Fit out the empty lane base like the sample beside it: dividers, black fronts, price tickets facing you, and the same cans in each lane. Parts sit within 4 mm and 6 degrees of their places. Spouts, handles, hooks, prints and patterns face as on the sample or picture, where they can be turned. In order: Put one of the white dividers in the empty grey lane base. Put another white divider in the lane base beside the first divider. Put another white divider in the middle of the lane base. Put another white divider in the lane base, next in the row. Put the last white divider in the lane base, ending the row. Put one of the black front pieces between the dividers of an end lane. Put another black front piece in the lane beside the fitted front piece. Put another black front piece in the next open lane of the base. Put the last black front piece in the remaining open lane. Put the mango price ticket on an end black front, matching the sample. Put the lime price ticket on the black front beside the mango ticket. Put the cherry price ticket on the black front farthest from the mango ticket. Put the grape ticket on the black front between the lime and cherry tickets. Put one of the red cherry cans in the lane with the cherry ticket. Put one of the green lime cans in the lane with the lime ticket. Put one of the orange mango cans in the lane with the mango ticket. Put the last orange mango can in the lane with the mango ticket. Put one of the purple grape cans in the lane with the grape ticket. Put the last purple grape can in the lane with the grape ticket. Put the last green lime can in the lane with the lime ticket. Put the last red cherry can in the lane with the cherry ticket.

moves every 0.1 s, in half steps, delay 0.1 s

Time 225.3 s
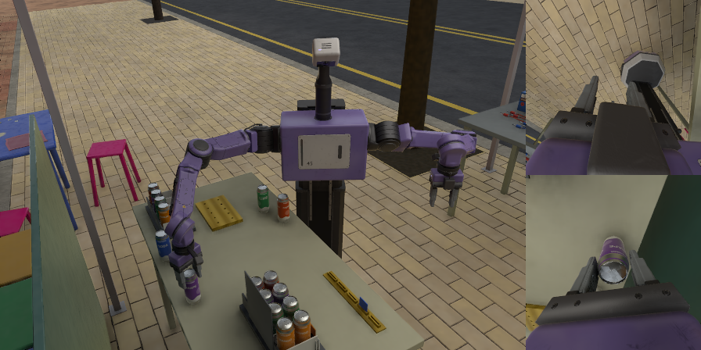C530 R426742506500600500435500424056e432666588 L642710552500600500401500513053e683684620

R498500501500500500492
hold
R500500500500500500492
R500500500
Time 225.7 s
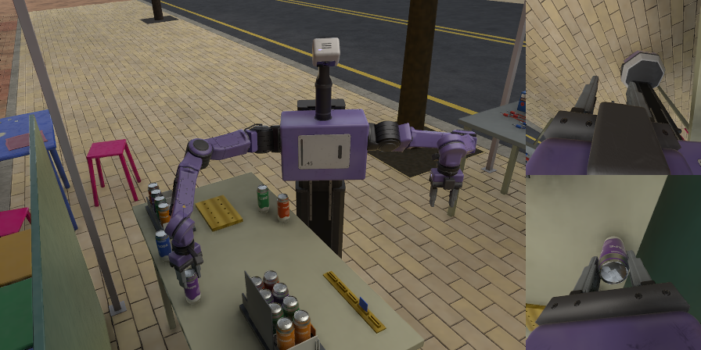C530 R426742506500600500435500424049e432666588 L642710552500600500401500513053e683684620

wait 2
R500484500
R500464500
R498424501500508500500
R499390503500518500500
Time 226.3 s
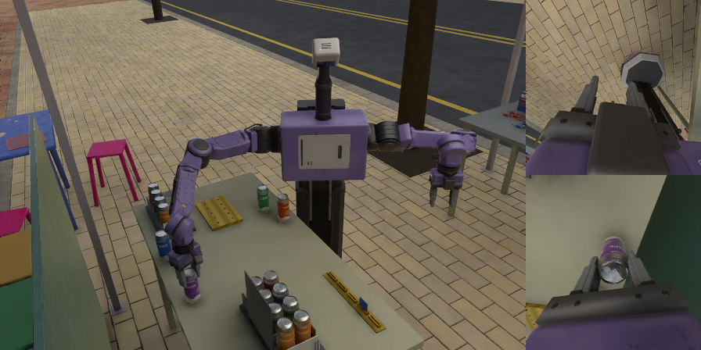C530 R426740506500600500435500424049e432665588 L642710552500600500401500513053e683684620

R495360504500540500500
R494350507500558500500
R492356506500562500500
R494376505500556500500
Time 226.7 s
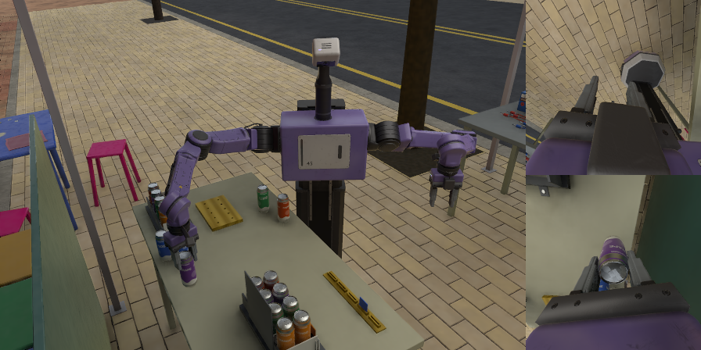C530 R425720507500600499422500437049e432657591 L642710552500600500401500513053e683684620

R495412504502538499500
R498446501
hold
hold
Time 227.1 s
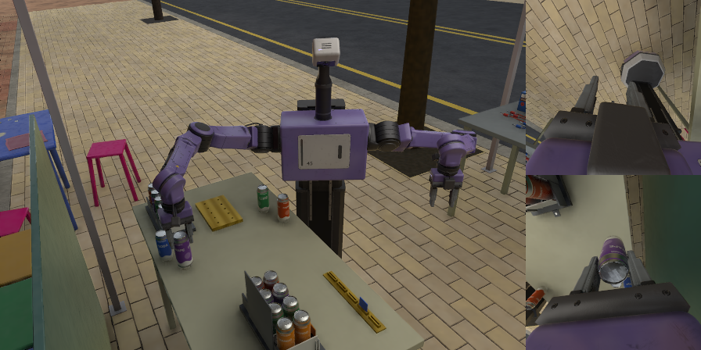C530 R425703508501600500409501459049e434651591 L642710552500600500401500513053e683684620

hold
R501498502
hold
hold
B498500497
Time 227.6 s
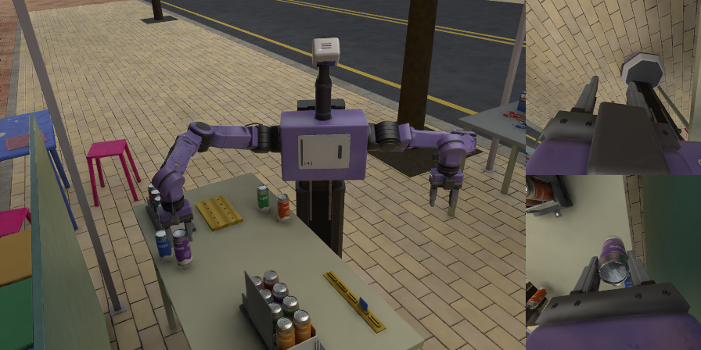C530 R424702508501600500408501460049e435651591 L642710552500600500401500513053e683684620

B492500487
B483500471
R497496508 B474501455
R494496511498500501500 L496496506 B466502442
